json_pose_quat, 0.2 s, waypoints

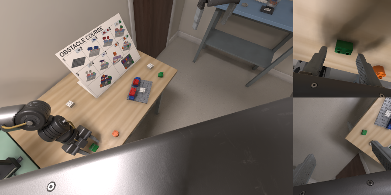R 509 -378 392, 0 0 -100, 0 100 0, 110. L 262 213 31, -28 -28 -92, 71 -70 0, 58. Camera 113 -18 685, 46 -13 -88, -27 -96 0
{"right": {"position": [0.509, -0.378, 0.392], "rotation": [0.000, 0.000, -1.000, 0.000], "gripper": 0.110}, "left": {"position": [0.262, 0.213, 0.031], "rotation": [0.077, 0.903, 0.380, -0.186], "gripper": 0.058}}

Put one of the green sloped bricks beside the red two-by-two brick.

{"right": {"position": [0.508, -0.378, 0.392]}, "left": {"position": [0.262, 0.213, 0.022], "rotation": [0.077, 0.903, 0.380, -0.185]}}
